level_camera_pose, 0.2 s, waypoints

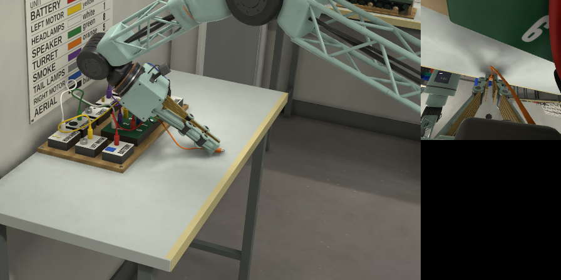R 57 770 1544, 81 59 -4, 5 0 100, 10. Camera 1577, 3 44 90, 100 -8 0
R514693636581559496505500600010

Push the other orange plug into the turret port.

R513685636581559496505500600000
